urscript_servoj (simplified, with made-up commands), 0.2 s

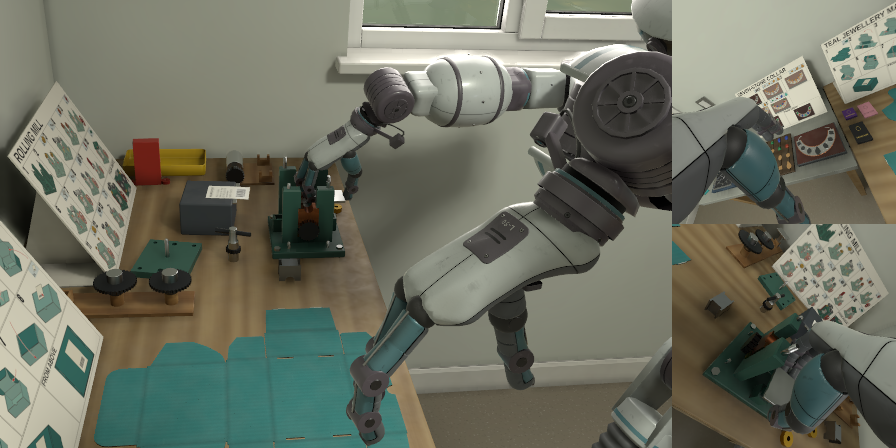R joints 128 133 -106 131 58 -61 12, 304 -686 98, -13 -23 -96, 97 -23 -7, 48, tips 21 22 153, 34 89 154, 9 91 154. L joints 7 128 36 134 89 -58 72, 564 209 372, 0 0 -100, -100 0 0, 119, tips 21 14 152, 30 -130 154, 6 -130 154. Torso joints 463. Base. Camera 832 593 758, -35 -81 -47, -93 37 5
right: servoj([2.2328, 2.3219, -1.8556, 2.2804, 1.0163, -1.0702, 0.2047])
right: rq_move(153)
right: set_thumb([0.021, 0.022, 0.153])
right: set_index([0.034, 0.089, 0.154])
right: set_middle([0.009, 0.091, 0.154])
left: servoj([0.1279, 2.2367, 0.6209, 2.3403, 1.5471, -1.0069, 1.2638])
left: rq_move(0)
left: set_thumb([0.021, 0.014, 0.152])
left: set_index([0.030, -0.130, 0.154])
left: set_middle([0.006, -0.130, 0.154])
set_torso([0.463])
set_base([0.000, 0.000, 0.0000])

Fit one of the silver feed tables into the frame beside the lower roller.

right: servoj([2.2315, 2.3197, -1.8734, 2.2774, 1.0016, -1.0557, 0.2130])
right: rq_move(184)
right: set_thumb([0.023, 0.042, 0.150])
right: set_index([0.033, 0.079, 0.153])
right: set_middle([0.009, 0.081, 0.152])
set_base([0.000, 0.000, 0.0001])
